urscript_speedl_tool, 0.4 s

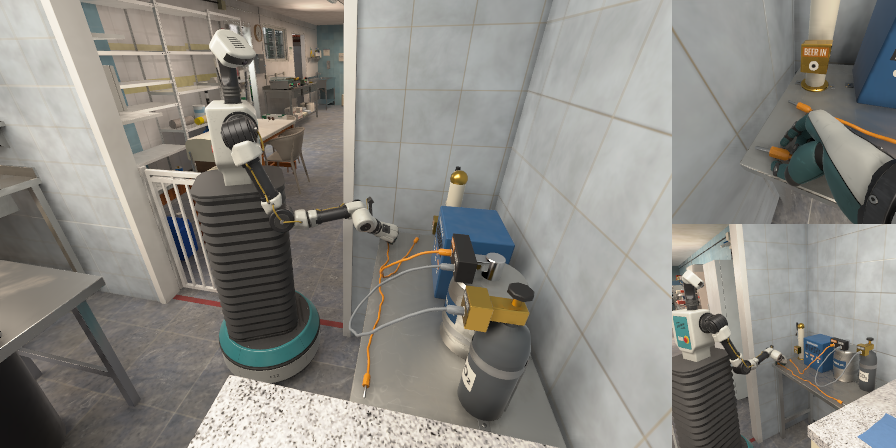R 225 696 1137, 11 77 63, 99 0 -17, 14, tips 15 26 124, 15 68 125, 7 43 74, -10 40 66, -21 39 60. Base. Camera 711, 0 49 87, 100 1 0

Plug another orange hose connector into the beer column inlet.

speedl(in_tool([0.001, 0.001, 0.001, 0.00, 0.00, 0.00]), a=5)
rq_move(236)
set_thumb([0.000, 0.012, 0.000])
set_index([-0.001, -0.011, 0.000])
set_middle([0.000, 0.000, 0.000])
set_ring([0.000, 0.000, 0.000])
set_little([0.000, 0.000, 0.000])
set_base([0.000, 0.000, 0.000])
